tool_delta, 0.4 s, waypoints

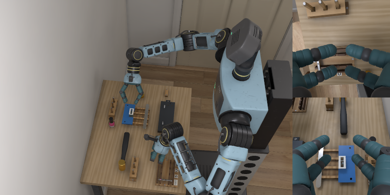R -71 1446 974, -8 68 -73, -99 0 11, 36, tips 19 -26 131, 19 26 131, -19 26 131, -19 -26 131. L 46 1488 711, -29 96 1, 21 5 98, 11, tips 19 13 108, 19 -14 108, -19 -14 108, -19 13 108. Base. Camera 1606, 0 82 57, 100 0 0

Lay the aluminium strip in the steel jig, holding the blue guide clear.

R472508524500491500501t500500500i500501500m500501500r500499500 L515582515494488564503t500502501i500498502m500498502r500501501 B500500500
